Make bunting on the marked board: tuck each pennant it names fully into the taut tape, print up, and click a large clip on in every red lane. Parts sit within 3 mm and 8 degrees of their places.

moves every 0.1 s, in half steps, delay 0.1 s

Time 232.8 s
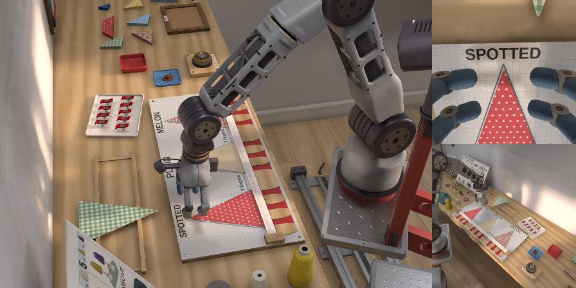C541 R486748481490600498480500598048t518468631i518532630m482532630r482468630e561627508

R496500505502496501500 B493515490
R494500504500496500500 B492514490
R496498505500496500500 B492514490
R496502505500496500500 B493514490
R496500505500496500500 B493514491
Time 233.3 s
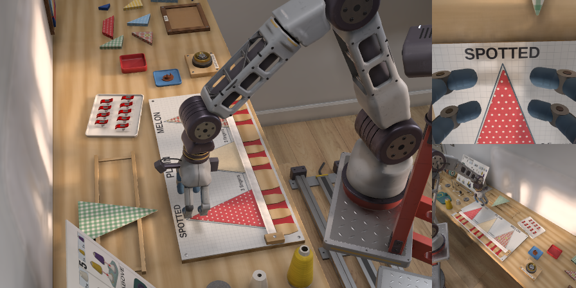C541 R486748482490600498480500598048t518468631i518532630m482532630r482468630e562627504

R495500506500496500500 B492514491
R496500505 B492513491
R496500505500498500500 B493512491
R496500505500496500500 B494510492
R496500505 B495509494
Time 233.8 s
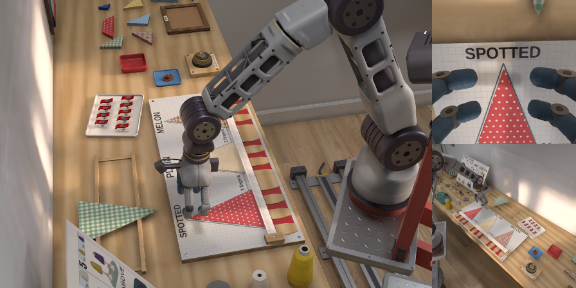C541 R486748482490600498480500598048t518468631i518532630m482532630r482468630e564627500

R496500503500498500500 B496508495
R496500500 B496507495
R497500501500498500500 B496505496
B497504497
hold
